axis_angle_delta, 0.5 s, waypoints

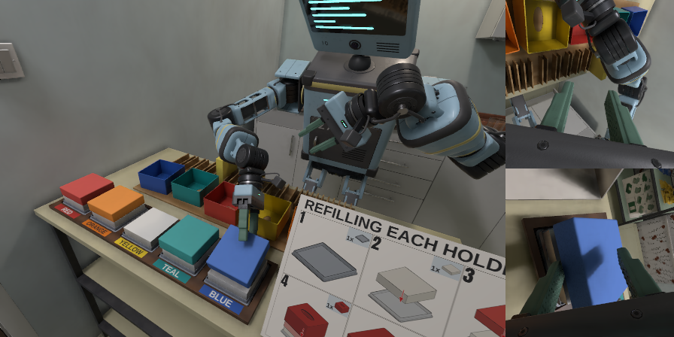R 673 -107 898, 65 33 -69, 73 -1 68, 63. L 528 -29 1126, -22 -70 -68, 0 -70 72, 38. Base. Camera 1068 85 1339, -79 -38 -49, -46 88 5

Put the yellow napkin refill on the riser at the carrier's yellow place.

right position: -1.3 0.0 -2.0
left position: 0.0 0.0 0.0
base: 0.0 0.0 0.0
